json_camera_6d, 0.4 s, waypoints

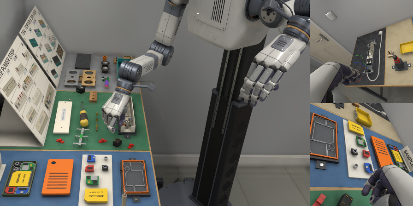R -141 99 1390, -9 87 49, -44 41 -80, 13, tips 17 27 106, 18 66 107, 6 44 73, -10 40 65, -21 39 59. L 245 -28 871, -10 87 49, 78 -24 58, 96, tips 15 12 123, 21 -106 124, 4 -106 125, -13 -107 122, -28 -104 102. Base. Camera 846, 10 -87 -49
{"right": {"position": [-0.141, 0.099, 1.390], "rotation": [0.895, 0.290, -0.340, -0.436, 0.407, -0.803], "gripper": 0.013, "thumb": [0.017, 0.027, 0.106], "index": [0.018, 0.066, 0.107], "middle": [0.006, 0.044, 0.073], "ring": [-0.010, 0.040, 0.065], "little": [-0.021, 0.039, 0.059]}, "left": {"position": [0.245, -0.028, 0.871], "rotation": [-0.620, -0.439, 0.650, 0.779, -0.241, 0.579], "gripper": 0.096, "thumb": [0.015, 0.012, 0.123], "index": [0.021, -0.106, 0.124], "middle": [0.004, -0.106, 0.125], "ring": [-0.013, -0.107, 0.122], "little": [-0.028, -0.104, 0.102]}, "base": [0.000, 0.000, 0.000]}

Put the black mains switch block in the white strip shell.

{"right": {"position": [-0.141, 0.101, 1.386], "rotation": [0.882, 0.306, -0.357, -0.459, 0.395, -0.796], "gripper": 0.014, "thumb": [0.017, 0.026, 0.107], "index": [0.017, 0.067, 0.108], "middle": [0.006, 0.044, 0.074], "ring": [-0.010, 0.040, 0.066], "little": [-0.021, 0.039, 0.060]}, "left": {"position": [0.245, -0.028, 0.871], "rotation": [-0.619, -0.440, 0.650, 0.779, -0.240, 0.579], "gripper": 0.096, "thumb": [0.015, 0.012, 0.123], "index": [0.021, -0.106, 0.124], "middle": [0.004, -0.106, 0.125], "ring": [-0.013, -0.107, 0.122], "little": [-0.028, -0.104, 0.102]}, "base": [0.000, 0.000, 0.000]}
